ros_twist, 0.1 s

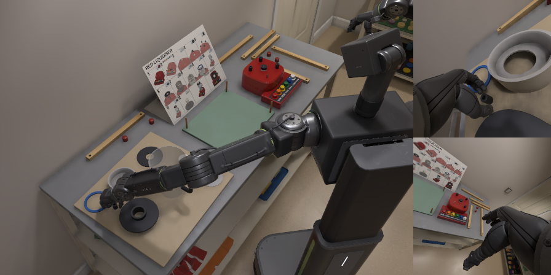R 449 -153 1286, 0 0 -100, 94 35 0, 81, tips 13 -10 103, 18 89 104, 3 90 105, -11 90 102, -24 88 86. L 116 815 876, 0 0 -100, -45 -89 0, 32, tips 12 -17 104, 20 -61 106, 5 -62 105, -9 -34 56, -18 -33 50. Base. Camera -658 556 2051, 67 -8 -74, -13 -99 -1

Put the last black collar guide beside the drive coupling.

right_twist: {linear: {x: 0.000, y: 0.000, z: 0.000}, angular: {x: 0.00, y: 0.00, z: 0.00}}
right_gripper: {position: 0.081}
right_thumb: {thumb_x: 0.000, thumb_y: 0.000, thumb_z: 0.000}
right_index: {index_x: 0.000, index_y: 0.000, index_z: 0.000}
right_middle: {middle_x: 0.000, middle_y: 0.000, middle_z: 0.000}
right_ring: {ring_x: 0.000, ring_y: 0.000, ring_z: 0.000}
right_little: {little_x: 0.000, little_y: 0.000, little_z: 0.000}
left_twist: {linear: {x: 0.000, y: 0.000, z: 0.000}, angular: {x: 0.00, y: 0.00, z: 0.00}}
left_gripper: {position: 0.032}
left_thumb: {thumb_x: 0.000, thumb_y: 0.000, thumb_z: 0.000}
left_index: {index_x: 0.000, index_y: 0.000, index_z: 0.000}
left_middle: {middle_x: 0.000, middle_y: 0.000, middle_z: 0.000}
left_ring: {ring_x: 0.000, ring_y: 0.000, ring_z: 0.000}
left_little: {little_x: 0.000, little_y: 0.000, little_z: 0.000}
cmd_vel: {linear: {x: 0.000, y: 0.000}, angular: {z: 0.00}}
